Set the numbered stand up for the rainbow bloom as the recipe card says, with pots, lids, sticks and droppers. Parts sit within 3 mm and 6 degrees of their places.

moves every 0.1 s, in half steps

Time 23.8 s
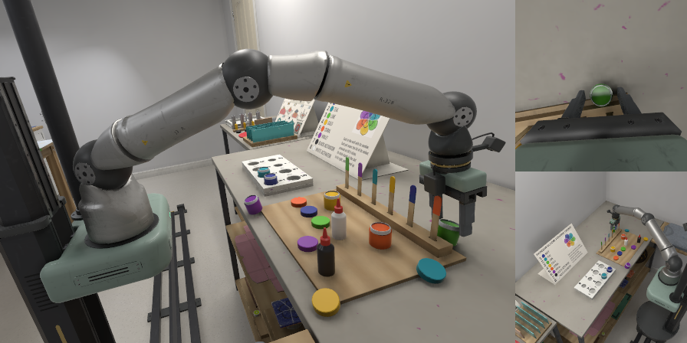C519 R590586380512599501520498402060e496503382

R497514500
R497506500
R498502501
hold
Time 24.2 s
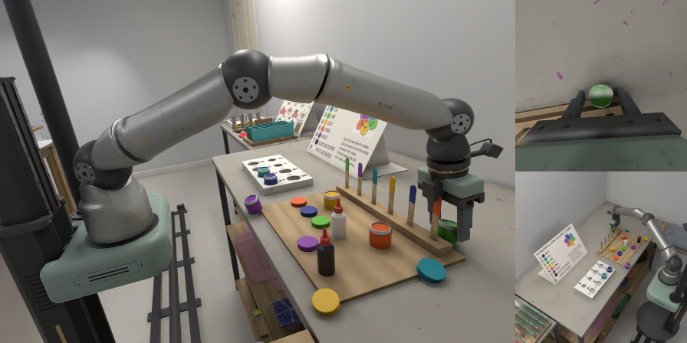C519 R589588380512599501520498402060e496503381

R501500502500500500470
R500500500
hold
hold
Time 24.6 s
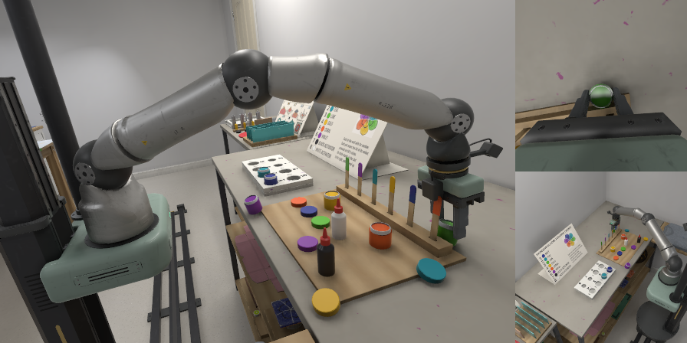C519 R589588380512599501520498402043e496503381

hold
hold
R498470501
R498438504
R492412512
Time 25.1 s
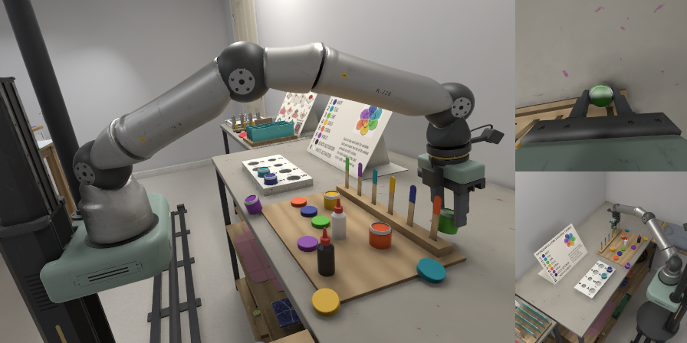C519 R589579381512599501520498402043e494500382

R486404520
R475402532499498498500e465436506
R465408542500498497500e458430506
R457420552502498499500e453430516
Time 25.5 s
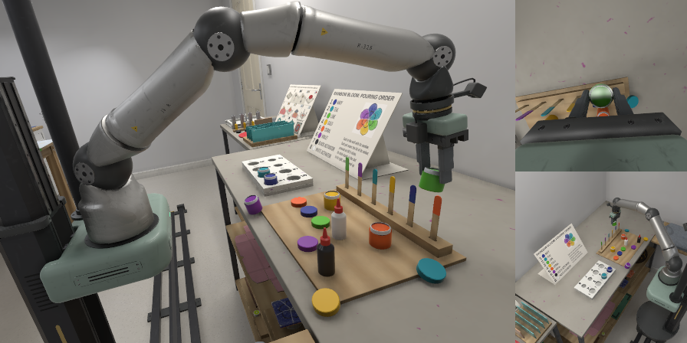C519 R582559388514599500521498402043e487486384

R452430564503498497500
R447442571503498497500
R443452575502498499500
R439462577502496499500
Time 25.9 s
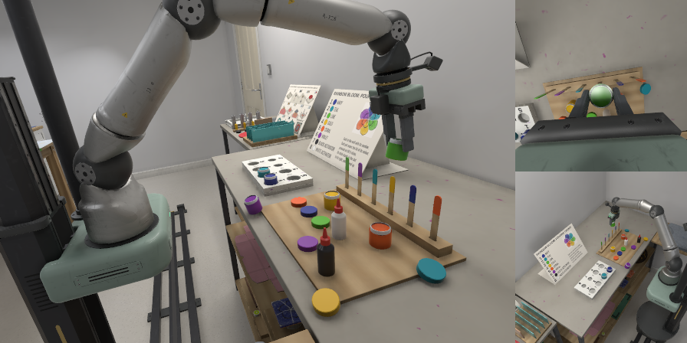C519 R571547405516599502522499403043e476471389

R436470580502496496500
R435476581502496496500
R436482583503496497500
R437488584503498497500
